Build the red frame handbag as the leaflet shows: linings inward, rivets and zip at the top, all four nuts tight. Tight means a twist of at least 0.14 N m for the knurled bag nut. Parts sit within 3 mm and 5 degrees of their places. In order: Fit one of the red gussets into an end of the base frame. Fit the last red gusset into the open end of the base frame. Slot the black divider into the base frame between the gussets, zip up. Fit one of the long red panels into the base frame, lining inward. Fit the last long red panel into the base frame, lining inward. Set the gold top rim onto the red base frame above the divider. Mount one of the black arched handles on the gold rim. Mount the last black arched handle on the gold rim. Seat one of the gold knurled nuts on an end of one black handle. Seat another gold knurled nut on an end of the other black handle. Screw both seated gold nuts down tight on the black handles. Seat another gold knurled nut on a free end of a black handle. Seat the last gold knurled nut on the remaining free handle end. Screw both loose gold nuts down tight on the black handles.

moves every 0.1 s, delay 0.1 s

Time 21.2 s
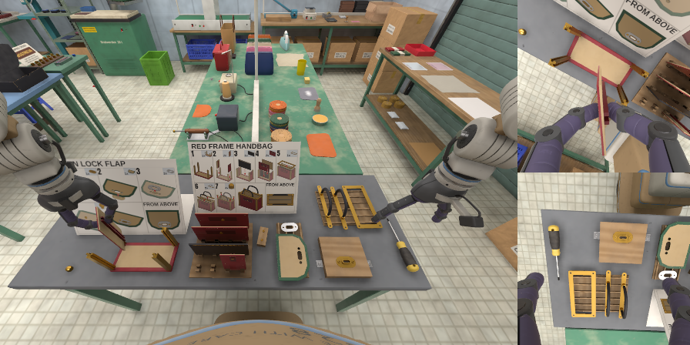C548 R593610309500600500400500500126t500426646i500574647e628519274 L403612309501600499588500548002t500510646i500491646e372525269 E500548

L465497503500520501500
L465497503501520501500
L466497503501520500500
L467498502500520500500
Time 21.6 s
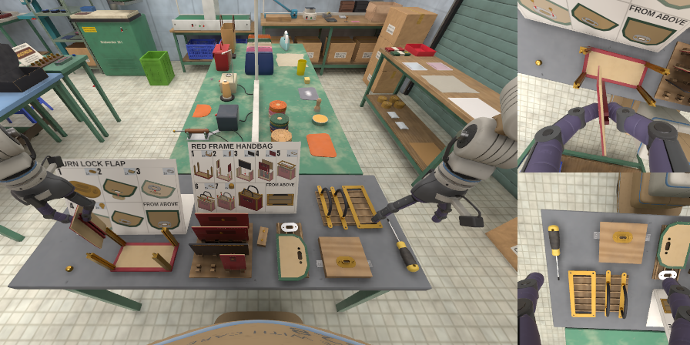C548 R593610309500600500400500500126t500426646i500574647e628519274 L388612310501600500598499521002t500510646i500491646e368526263 E500548

L472503502500518501500
L478509501500515501500
L486515500500509501500
L494516500
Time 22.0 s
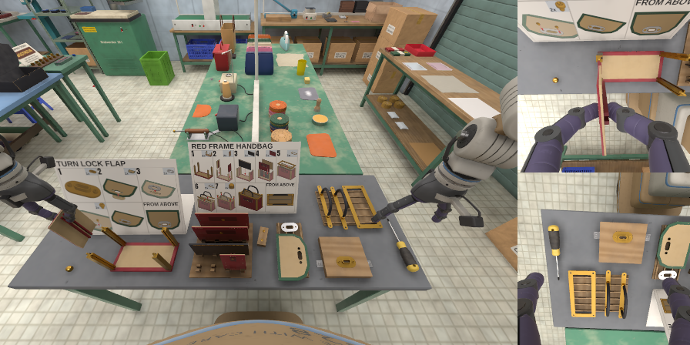C548 R593610309500600500400500500126t500426646i500574647e628519274 L378615311501600499600499500002t500510646i500491646e368528263 E500548

L499511499
hold
L501499499501500500500
hold
